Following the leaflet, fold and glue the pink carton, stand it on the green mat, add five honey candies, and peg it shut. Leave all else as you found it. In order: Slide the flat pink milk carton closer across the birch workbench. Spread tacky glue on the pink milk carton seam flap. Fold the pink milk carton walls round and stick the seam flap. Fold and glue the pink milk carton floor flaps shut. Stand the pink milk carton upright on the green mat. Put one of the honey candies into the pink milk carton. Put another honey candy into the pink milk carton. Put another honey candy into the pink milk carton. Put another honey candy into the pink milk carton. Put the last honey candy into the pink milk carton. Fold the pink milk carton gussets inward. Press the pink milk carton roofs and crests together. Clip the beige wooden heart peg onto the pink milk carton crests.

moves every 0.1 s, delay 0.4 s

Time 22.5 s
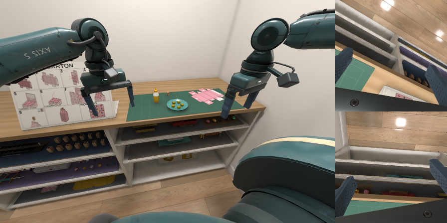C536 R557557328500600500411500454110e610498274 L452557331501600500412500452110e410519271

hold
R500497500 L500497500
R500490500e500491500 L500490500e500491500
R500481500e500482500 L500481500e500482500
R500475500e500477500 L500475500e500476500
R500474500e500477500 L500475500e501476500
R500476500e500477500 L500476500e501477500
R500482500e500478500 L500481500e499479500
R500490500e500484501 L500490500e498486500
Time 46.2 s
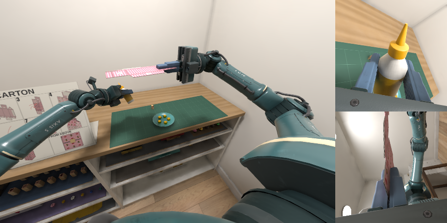C536 R490522339411499454499600501000e593553321 L449568381540531586583449479035e398560264

L505540505504501507500
L500528501501500502500
L500518500
L499508500
hold
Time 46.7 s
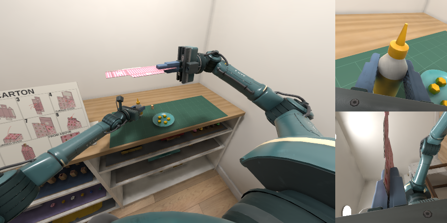C536 R490522339411499454499600501000e593553321 L458595389536523590593500463035e413570270

L499501500
hold
L500501500500500500521
hold
hold
hold
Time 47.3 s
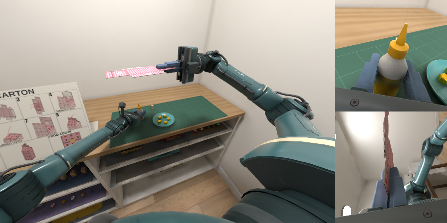C536 R490522339411499454499600501000e593553321 L458601390536523590593501463035e415571271

hold
hold
L499499497
L494496482499500499500
L485492465499500498479e468529465
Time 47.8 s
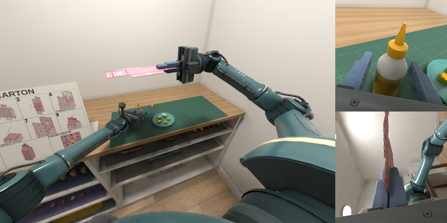C536 R490522339411499454499600501000e593553321 L458602390536523590593501463056e416571271

L476485453497502493500e454517459
L475482450495504487500e448497460
L481486459494504486500e457486469
L488491471495503489500
L492493479496503491500
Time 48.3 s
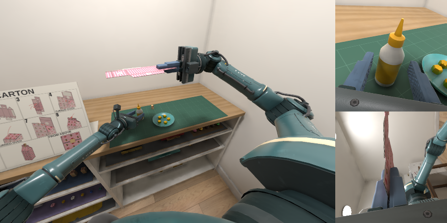C536 R490522339411499454499600501000e593553321 L454599380537523590593498463048e409579263

L492493481496503492500
L491493482496503492500
L492493481496503491500e478441501
R490505495 L486491476495503489500e480426501
R477512488 L480488468493503486500
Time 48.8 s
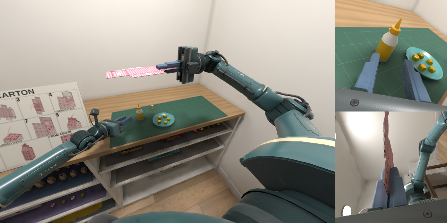C536 R490523339411499454499600501000e593553321 L446593363546522586588476459035e390575249

R467517482 L479488461491505484500
R460521479 L477486454489506481500
R454525477e479511511 L473482447487507478500e485462464
R450527475e474511513 L471480442485508476500e483475454
R449526473 L470481441483509477500e486484451
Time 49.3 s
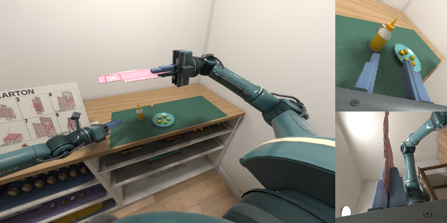C536 R484526336411499454499600501000e592554322 L439588349555519581579455458035e379547246

R449527473 L470481441482510478500e489487449
R449527474 L470480441481511479500e493490451
R449527474 L470480440481511480500e495499449
R449527474 L470480441480511480500e497509447
R464519481 L475482446482510482500e499513455
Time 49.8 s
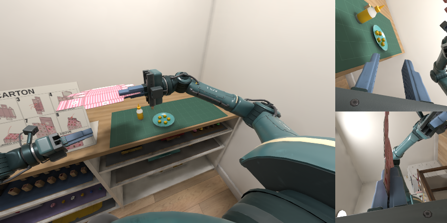C536 R460539323411499454498600501000e580560328 L424578321571513569548419465035e372530225

R484509492 L483483456484509484500e502505467
L500485472488507488500
L517489489492505493500
R500499501 L532492504496503496500
L541494514
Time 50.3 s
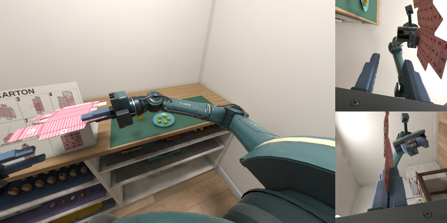C536 R437551311411499454498600501000e560567332 L410567292585504553511401490035e370530198

L533497513
L516499507
hold
hold
L503493503500501500500
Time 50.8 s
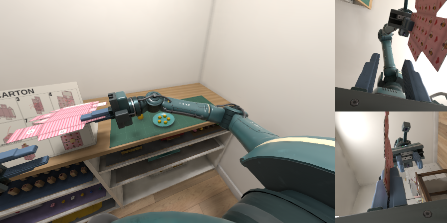C536 R437550311411499454499600501000e559567332 L424562291588500547500400500035e370528198

L506486507
L504483510
L499484511
L494485512
L493486513
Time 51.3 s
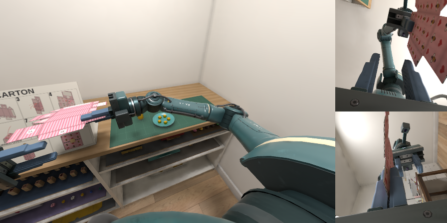C536 R437550311411499454499600501000e559567332 L426560292589500546500400500035e370527199

L492491516
L491496519
R501499498 L489501522499500499500
R502498496 L488501524496500497500
R504496493 L485503530492500496500
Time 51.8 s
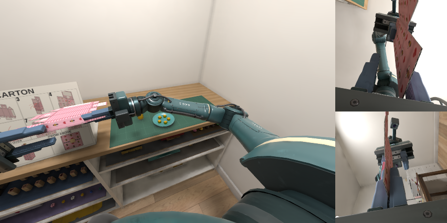C536 R437550311411499454498600500000e559567332 L424552299589500546500400499035e371523205

R505496491 L483505536489500494481
R506495489 L482506538488500494500
R505495489 L482506536488500494500
R504496491 L485505531492500496500
R503497494 L488505525496499498500
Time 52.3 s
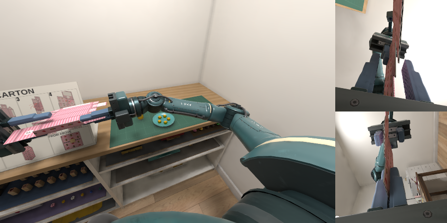C536 R438549309411499454499600501000e560566332 L417553311589500546496400507035e372522216

L493503514
L497501505
hold
hold
L500501500499499500494
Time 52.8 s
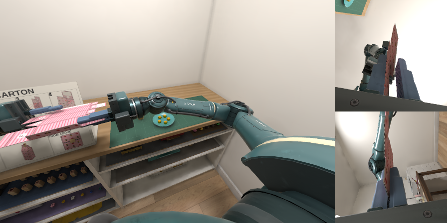C536 R440548304411499454499600500000e563564332 L409556327589500546489403522016e376524235

L500501500499499500484
L500501499499499500500
hold
hold
hold
R500500500497500499500 L500501501502500501500
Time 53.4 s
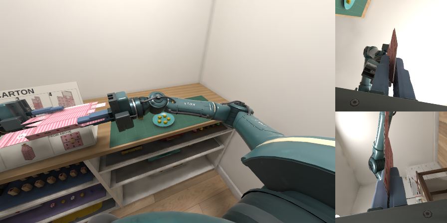C536 R440548304411499454499600501000e563564332 L409556328588500547488403523003e376525236

R500500500494500497500 L499501501504500502500
R500500500489500494500 L499503501508500504500
R500500499483500491500 L500504500512500506500
R500500499477500488500 L500505499517500509500
R501500499472500486500 L501505498520500510500
R501500500469499484500 L502506496522500511500
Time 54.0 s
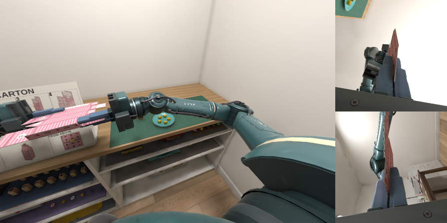C536 R440548304411499454501600496000e563564332 L409556328588500547490403520000e376525236

R501500500467499483500 L503506494523500512500
R500499500467499483500 L504505492523500513500
R500500499467500483500 L505503490523500512500
R500500500467500483500 L505502489523500512500
R500500500468500483500 L506502489523500512500
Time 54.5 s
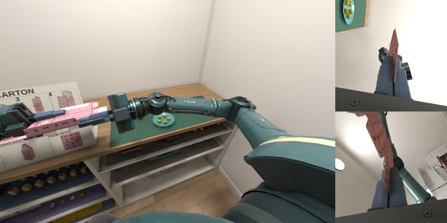C536 R440548304411499454522587456000e564559333 L409559327588500547505401490000e375528234

R500500500468500483500 L506501489524500512500
R500500500467500483500 L507500488524501513500
R500500500467500483500 L507499487523500513500
R500500500468500483500 L507497486523500512500
R500500499468499483500 L507496486523500512500
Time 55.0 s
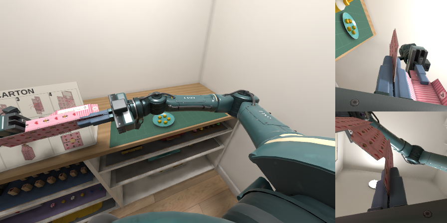C536 R441548304411499454542537417000e564553334 L412560322588500547526417451000e372530228

R500500500467499483500 L507496486523500512500
R500500500467500483500 L507495486523500513500
R499499500468500483500 L507494487523500512500
R500500499469500484500 L507492488523501512500
R500500500470500485500 L506493489521501511500e499498488
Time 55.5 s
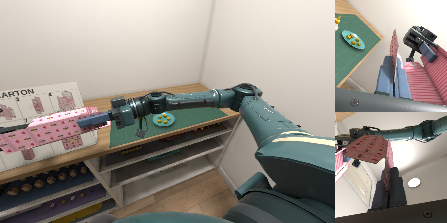C536 R441548304411499454544471415000e564547335 L416559315588500547541452423000e370532219

R500500500474500487500 L506494490518500510500e500494491
R499499500479500489500 L504495492515500508500
R499500500486500492500 L502496495510500505500
R500500500492500496500 L501497498506500503500
R500500500496500498500 L501499499
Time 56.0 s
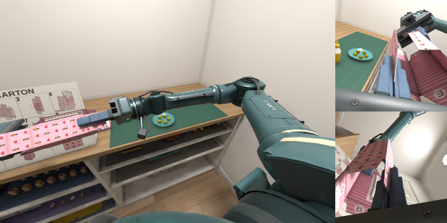C536 R441548304411499454526416452000e564540335 L419556308588500547547500412000e369533210

R500500500
hold
hold
L502500497504500502500e500498498
L503500495508500504500
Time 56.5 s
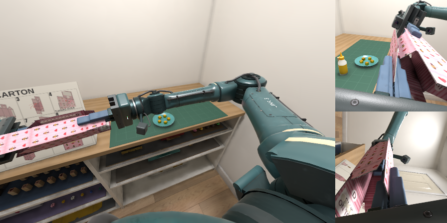C536 R441548304411499454517406469000e563538335 L420554306588500547546515413000e369533209

L503501495510500505500
L502502496508500505500
L502502497506500503500
L502501497504500502500
L501501498503500502500
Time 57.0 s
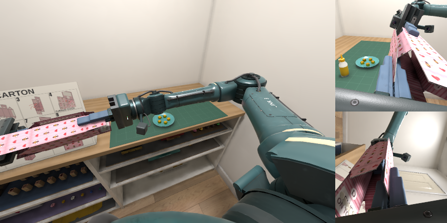C536 R441548304411499454517406469000e563539335 L421555305588500547546521414000e369533208

L501500499
hold
hold
R500500500500500500516
hold
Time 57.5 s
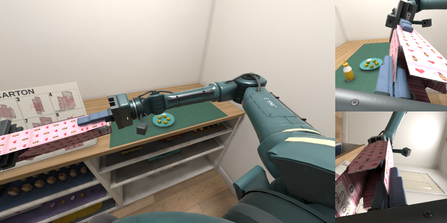C536 R441548304411499454517406469000e563539335 L422555303589500547544533416000e369533206

L500500500
hold
R510500505
R528500515
R539501521504500502540
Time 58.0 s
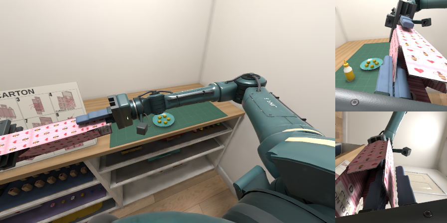C536 R441548304411499454517406469016e563539335 L422555303588500547544534417000e369533206

R537502520510500505540
R525504513521500511540
R512505507535500518538
R503507503544500523500
R499507502547500524500
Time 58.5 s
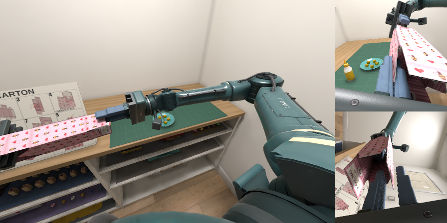C536 R454548311411499454520409463026e576537331 L422555303588501547544534417000e369533206

R499507502547500524500
R500507502547501525500
R498507500544501523500
R493506498539500520500
R482504492528500515500
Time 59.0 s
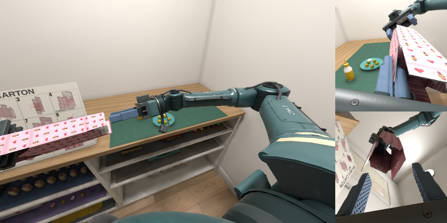C536 R457551313412499453545470416064e579546330 L422555303588501547544534417000e369533206

R470502485514500508500
R471500484505500503460
R484500491501500500460
R496500498500501500460
R500500500500501500460
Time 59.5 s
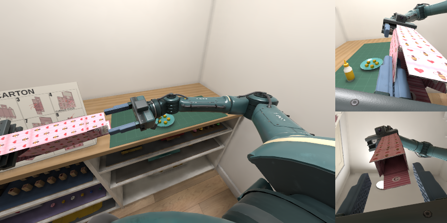C536 R452554312412499453543534417064e576553330 L422555303588501547544534417000e369533206

hold
hold
hold
hold
R495500498
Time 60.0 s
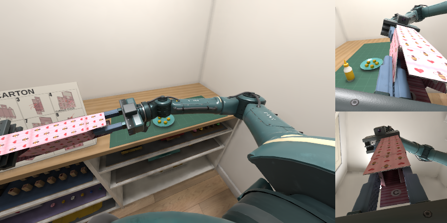C536 R445554308411499454543536417030e569554333 L422555303588501547544534417000e369533206

R487499493
R484500491
hold
R507500504499500500540
R527500515500500500540 L501500500
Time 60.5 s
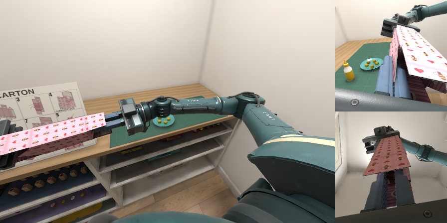C536 R444554308411499454543536417012e569554333 L422555303589500547544534417000e369533206

R538500521497500498540
R537500519491501495540
R524500512480502488540
R510500506468503481535
R501500502460504477500
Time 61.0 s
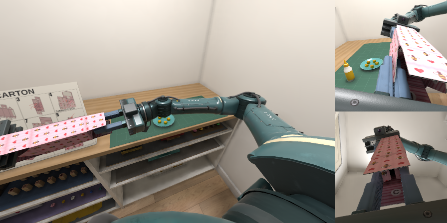C536 R450554311411499454543534416036e574554331 L422555303588500547544534417000e369533206

R499500500458505475500
R499500500457505474500
R499500499457505474500
R499501499457505474500
R499501499457505475500
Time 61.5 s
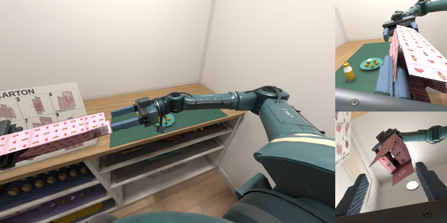C536 R456554314409504459538470413080e580544330 L422555303588500547544534417000e369533206

R499500500466504480500
R499500500483502490500
R500500500496501497500
hold
R500500500500500500500
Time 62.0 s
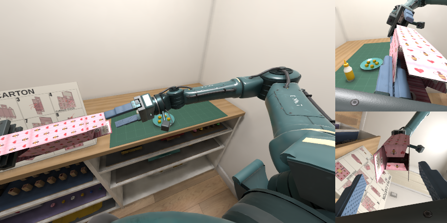C536 R456554314409514460507412454080e579532330 L422555303588500547544534417000e369533206

R500500500
R497504499501502497500
R490511497503506490500
R486515497505508486500
R488515499506508485500
R492512501506506487496
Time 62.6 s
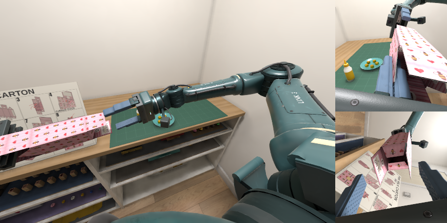C536 R456554314410515460502408462080e578529330 L422555303588500547544534417000e369533206

R493507499505504490500
R492503497503502493496
R492501497502502495500
R494498497503503493492e481469488
R497496496505504489500e474449473
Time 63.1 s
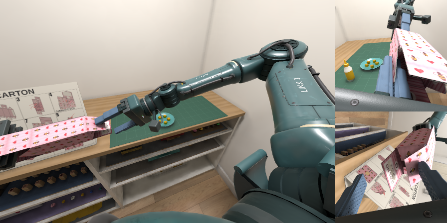C536 R451561313411537472478413455076e569514329 L422555303588501547544534417000e369533206

R499495497506504489500e476450469
R500497499504503493500e487473481
R500498500501501498500
hold
hold
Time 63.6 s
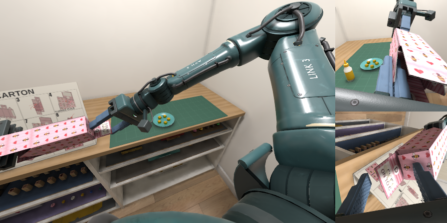C536 R448561312417553481461422451063e557492319 L422555303589500546544534417000e369533206

R495494495499499502487
R492488492499498503473e498499499
R492487491e497496497
R493489493500499502476e497495496
R495492494
